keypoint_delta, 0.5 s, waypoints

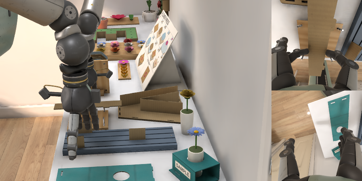R -155 546 1003, 0 100 0, 15 0 99, 126, tips 0 -75 145, 23 74 147, 0 74 147, -23 74 147. L -198 700 1544, 0 100 0, 5 1 -100, 42, tips 0 32 129, 23 -84 142, 0 -28 131, -23 -84 142. Camera 771, -1 39 92, 100 3 0

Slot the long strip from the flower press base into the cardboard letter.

R500500500500500500500500500 L505494496498500516500500486t500496499i500501501m500508497r500503501
